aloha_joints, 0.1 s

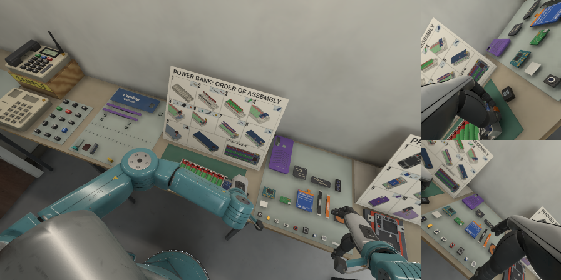R joints 8 59 36 130 67 -100 19, 399 -430 1007, 0 0 -100, 100 0 0, 96, tips 15 -12 123, 21 106 124, 4 106 125. L joints 87 -15 -94 82 40 -100 91, 459 -132 878, 4 16 -99, -100 2 -4, 5, tips 15 -32 124, 16 -61 125, 6 -44 74. Torso joints 253. Base. Camera 202 -95 1620, 50 13 -86, 33 -94 5
[1.526, -0.269, -1.645, 1.429, 0.696, -1.739, 1.593, 0.05, 0.015, -0.032, 0.124, 0.016, -0.061, 0.125, 0.006, -0.044, 0.074, 0.140, 1.034, 0.632, 2.264, 1.176, -1.738, 0.327, 1.00, 0.015, -0.012, 0.123, 0.021, 0.106, 0.124, 0.004, 0.106, 0.125, 0.253, 0.000, 0.000, 0.000]

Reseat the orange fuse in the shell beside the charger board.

[1.525, -0.269, -1.646, 1.428, 0.696, -1.738, 1.593, 0.00, 0.015, -0.038, 0.124, 0.016, -0.056, 0.125, 0.006, -0.044, 0.074, 0.140, 1.034, 0.631, 2.263, 1.175, -1.737, 0.326, 1.00, 0.015, -0.012, 0.123, 0.021, 0.106, 0.124, 0.004, 0.106, 0.125, 0.253, 0.000, 0.000, 0.000]
